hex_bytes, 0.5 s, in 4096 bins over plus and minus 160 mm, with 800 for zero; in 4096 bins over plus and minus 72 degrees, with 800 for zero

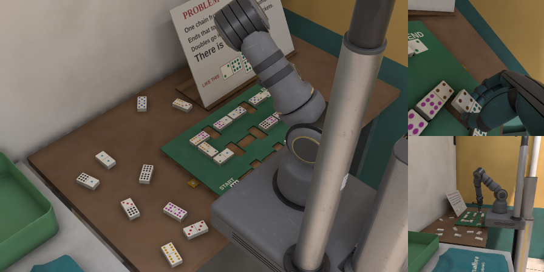R 265 969 1075, 0 100 0, 71 0 70, 22, tips 13 23 104, 17 57 105, 3 58 105. Base. Camera 1017, 0 70 71, 100 0 0

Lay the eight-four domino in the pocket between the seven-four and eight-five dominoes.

7F97FD84E800800800E8E800800800800800800800800800800800800
